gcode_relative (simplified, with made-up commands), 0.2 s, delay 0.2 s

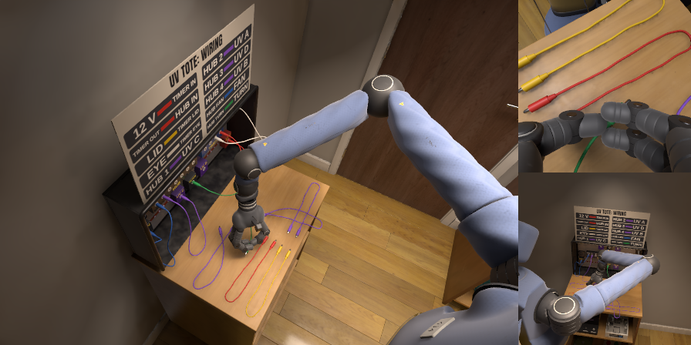R 658 -40 34, -33 17 -93, 33 94 5, 0, tips 0 -9 158, 15 5 158, -15 8 159. Base. Camera 311 341 1132, 41 -45 -79, -68 -73 7

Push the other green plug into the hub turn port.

G91 G1 X-0.2 Y0.2 Z0.9
